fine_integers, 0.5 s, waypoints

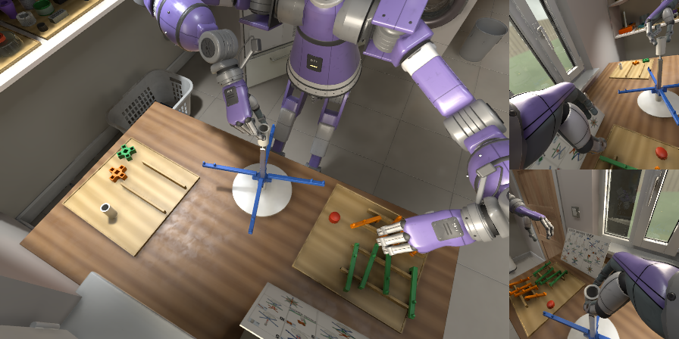R 423 -3 335, -17 51 -84, 95 32 0, 13, tips 16 27 125, 15 65 126, 6 45 63, -10 43 56. L 526 361 318, -11 -24 -96, -68 72 -11, 45, tips 15 -17 124, 21 -77 125, 4 -77 125, -12 -78 122. Base. Camera 841 196 918, -45 -24 -86, -46 89 -1
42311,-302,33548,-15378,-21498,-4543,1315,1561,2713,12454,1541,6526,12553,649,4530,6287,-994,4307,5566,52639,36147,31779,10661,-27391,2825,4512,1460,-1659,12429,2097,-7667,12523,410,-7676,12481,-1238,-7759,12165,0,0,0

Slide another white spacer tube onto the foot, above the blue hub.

42278,-342,20535,-15421,-21572,-4504,0,1662,4200,12062,1739,5135,12104,649,4543,6297,-990,4227,5617,52636,36150,31775,10661,-27390,2824,4519,1470,-1628,12433,2093,-7641,12516,412,-7693,12486,-1241,-7741,12162,-22,-12,0
